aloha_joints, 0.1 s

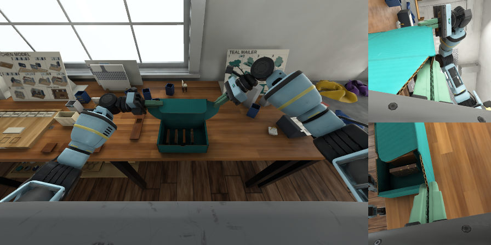R joints 85 34 -52 79 95 -82 -54, 583 -145 989, 1 63 -78, 100 0 2, 2. L joints 61 25 -27 75 123 -74 -7, 560 100 1010, 0 -100 0, -35 0 94, 2. Torso joints 450. Base. Head 0 50. Camera 165 0 1360, 64 0 -77, 0 -100 0
[1.057, 0.436, -0.468, 1.307, 2.139, -1.286, -0.126, 0.02, 1.492, 0.596, -0.915, 1.371, 1.666, -1.439, -0.948, 0.02, 0.450, 0.000, 0.000, 0.000, 0.000, 0.873]

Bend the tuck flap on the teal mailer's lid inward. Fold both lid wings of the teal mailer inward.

[1.068, 0.465, -0.501, 1.333, 2.165, -1.250, 0.167, 0.00, 1.495, 0.594, -0.915, 1.366, 1.669, -1.445, -0.948, 0.00, 0.450, 0.000, 0.000, 0.000, 0.000, 0.872]
